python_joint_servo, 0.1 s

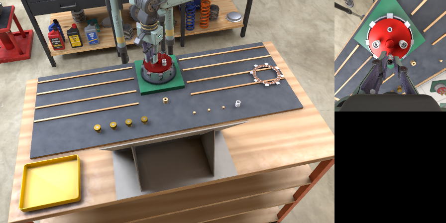R joints -68 114 62 123 54 98 -19, 560 -19 147, 0 0 -100, 71 71 0, 16. Torso joints 563. Base. Camera 1438 -110 926, -60 10 -79, 20 98 -3
arm.servo_j([-1.185, 1.996, 1.084, 2.145, 0.951, 1.702, -0.326])
arm.gripper.move(0.016)
torso.move(0.563)
base.move(0.000, 0.000, 0.000)

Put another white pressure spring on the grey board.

arm.servo_j([-1.185, 2.000, 1.061, 2.067, 0.941, 1.764, -0.245])
arm.gripper.move(0.011)
